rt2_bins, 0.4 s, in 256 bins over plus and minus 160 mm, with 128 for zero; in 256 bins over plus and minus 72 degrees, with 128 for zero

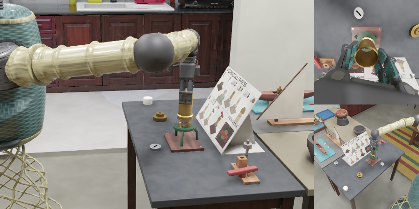R 729 -148 201, 0 1 -100, 41 91 1, 53. Camera 79 -1743 791, 30 89 -34, 95 -31 2

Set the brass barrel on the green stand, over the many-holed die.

0 128 127 127 128 128 131 156
